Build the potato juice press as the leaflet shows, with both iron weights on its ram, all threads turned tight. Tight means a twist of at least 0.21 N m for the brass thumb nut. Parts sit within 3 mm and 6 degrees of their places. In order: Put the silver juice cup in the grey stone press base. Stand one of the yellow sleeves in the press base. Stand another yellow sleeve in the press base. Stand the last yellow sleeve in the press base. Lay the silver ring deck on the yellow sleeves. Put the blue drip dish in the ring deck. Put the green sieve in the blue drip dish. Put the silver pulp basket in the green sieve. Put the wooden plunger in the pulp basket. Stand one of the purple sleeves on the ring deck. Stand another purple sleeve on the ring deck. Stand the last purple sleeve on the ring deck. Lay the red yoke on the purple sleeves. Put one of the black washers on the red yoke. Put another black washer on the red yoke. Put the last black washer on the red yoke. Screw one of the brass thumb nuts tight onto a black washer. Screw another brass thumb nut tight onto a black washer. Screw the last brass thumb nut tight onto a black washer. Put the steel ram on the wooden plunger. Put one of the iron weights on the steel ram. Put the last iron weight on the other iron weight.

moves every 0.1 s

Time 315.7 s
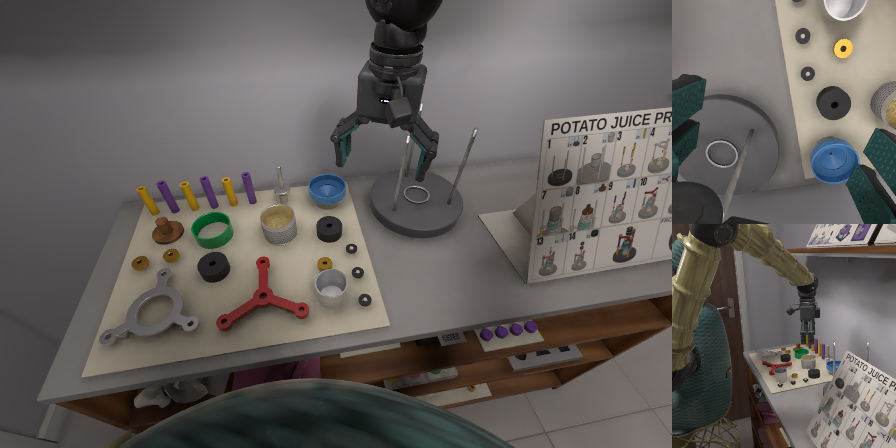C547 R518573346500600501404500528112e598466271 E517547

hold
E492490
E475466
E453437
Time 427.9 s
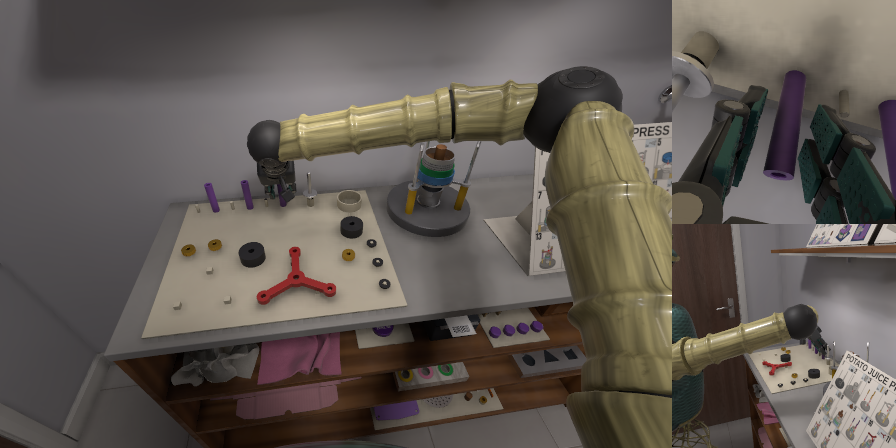C541 R463615413491582557401500485038e583542354 E497541

hold
hold
hold
hold
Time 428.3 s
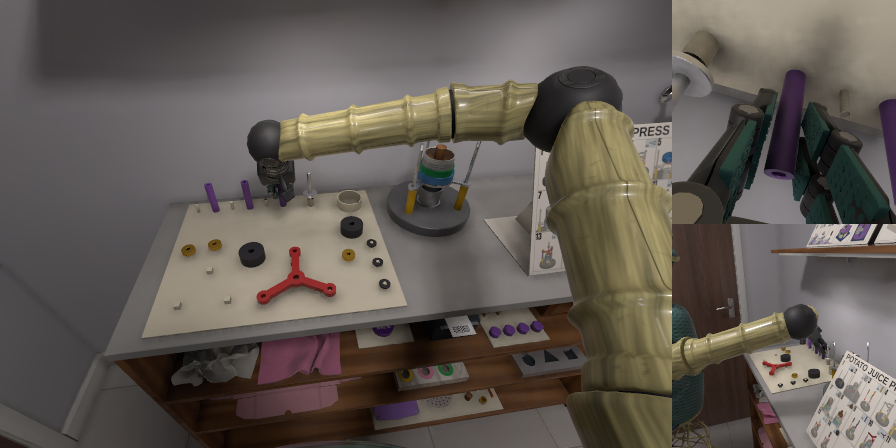C541 R463615413491582557401500485018e583542354 E497541

hold
hold
hold
R500486500e501495498
R500471500e502488496
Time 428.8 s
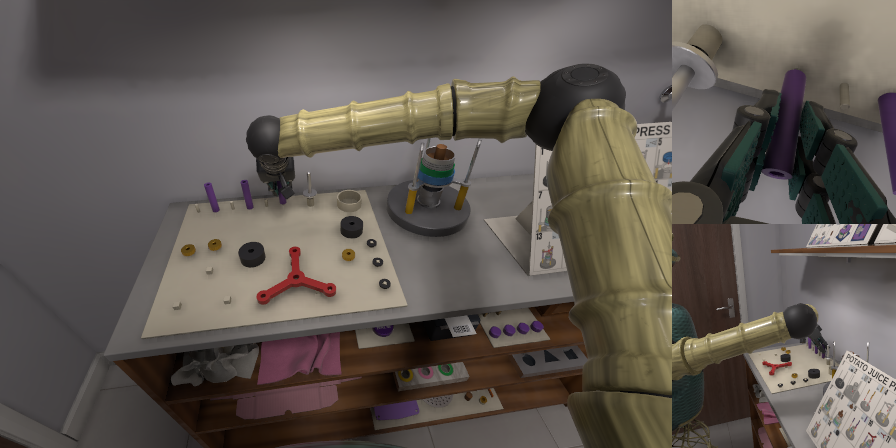C541 R463611413491582557401500485018e583541354 E497541

R501461499e503482494
R503460500e505482493
R512461502e512482490
R521463503e518484489
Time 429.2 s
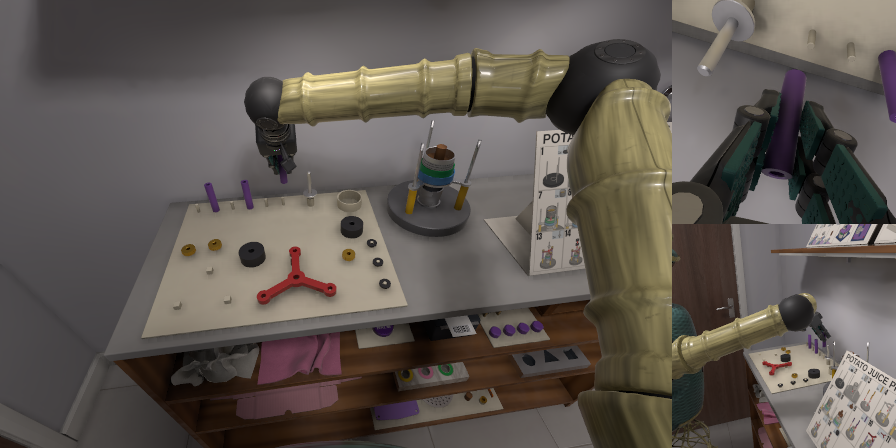C541 R467594414491582557401500485018e586533351 E497541

R530465504e527486487
R536470505e531490486
R542474507e535493484
R546476507e537495483
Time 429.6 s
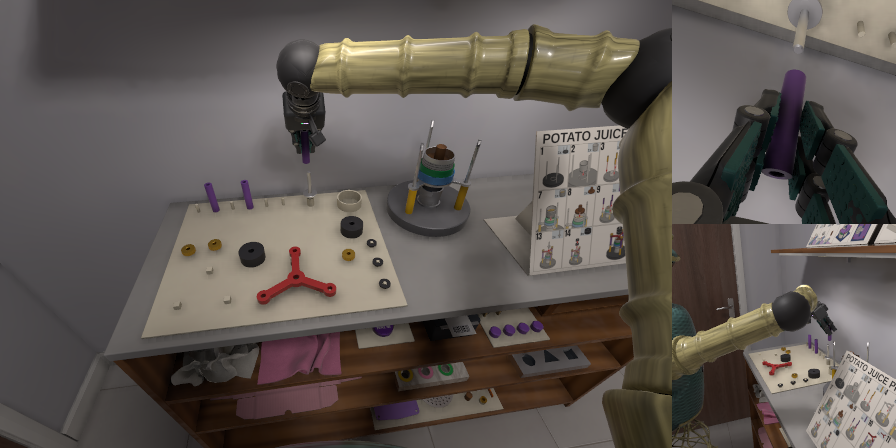C541 R483582417491582557401500485018e600529345 E497541

R548477507e538497482
R548479507e536498481
R548480507500501499500e536500480
R549478507e534500480
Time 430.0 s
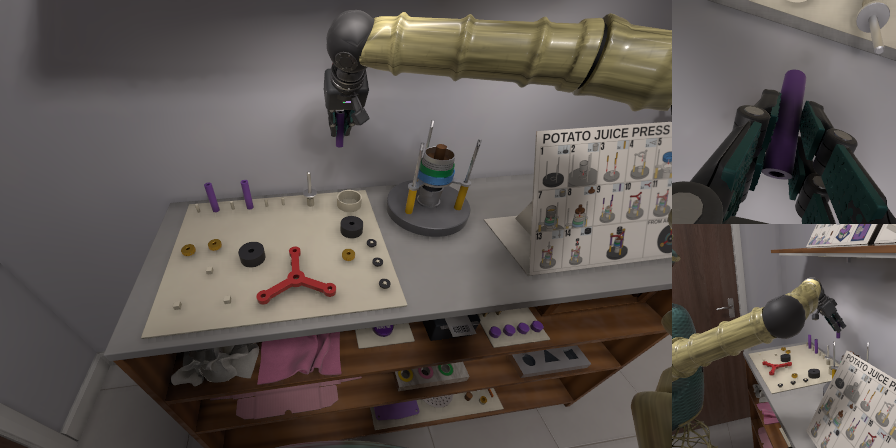C541 R504572420492582557401500486018e616528336 E497541

R549478507500501500500e533500479
R548479507e531501479
R548480507e529503480
R548480507e527503480
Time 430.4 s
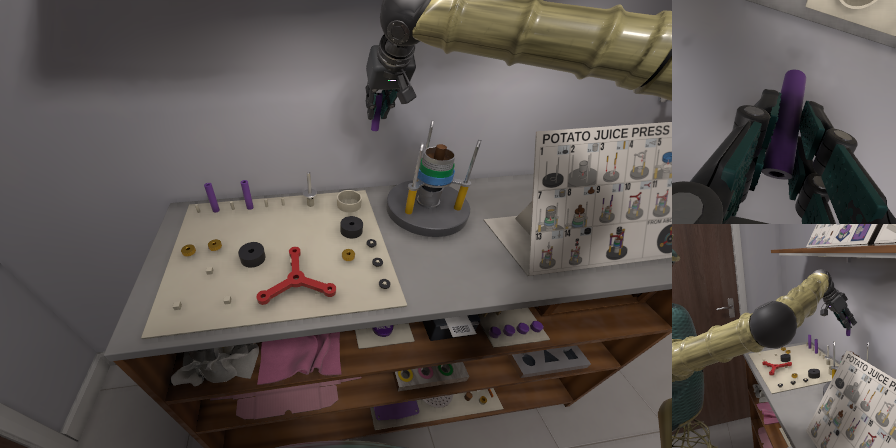C541 R526564423492582557401499486018e630529327 E497541

R549481508e526504480
R550484508e525506480
R551489507e525508480
R549495507e524510481
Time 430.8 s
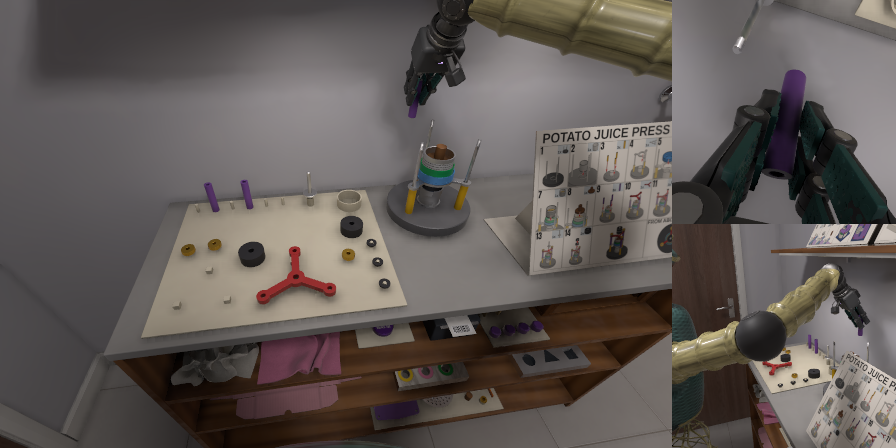C541 R548558426492582557401500486018e641532318 E497541

R541499506500501500500e519509485
R530501504e513506489
R515500502e507505495
Re502502499
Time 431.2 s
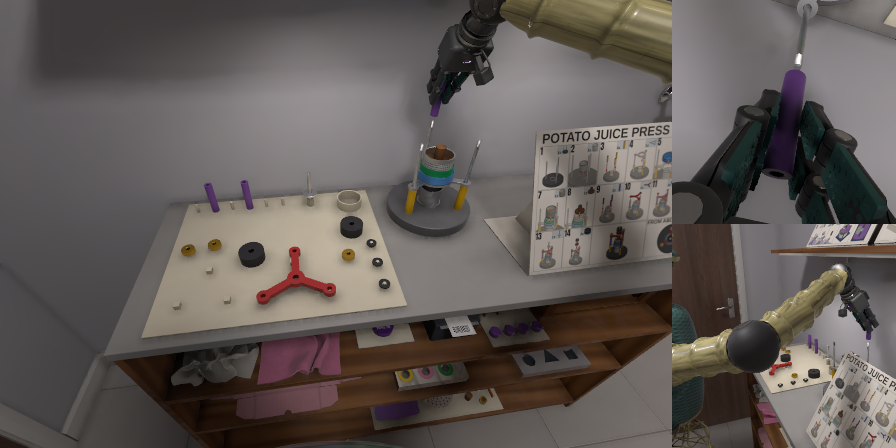C541 R559558428492582557401499487018e648535314 E497541

R499500500
hold
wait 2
R498499500
R498499499
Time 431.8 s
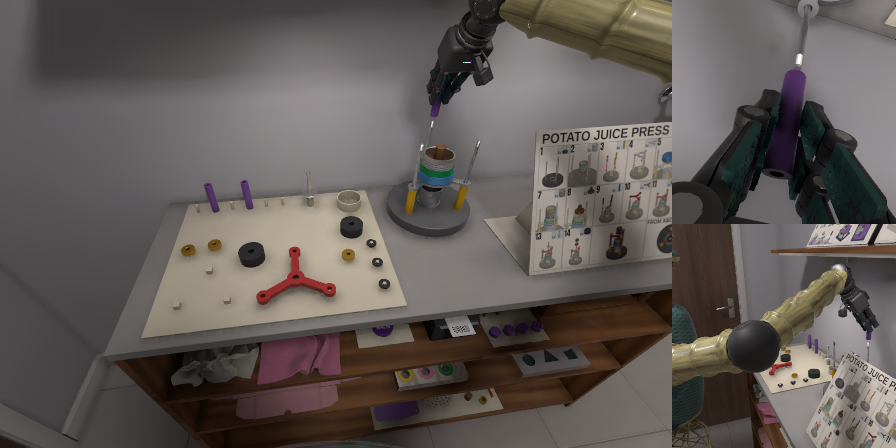C541 R559558428492582557401500487018e648535314 E497541

hold
hold
R499499500
hold
R499502500
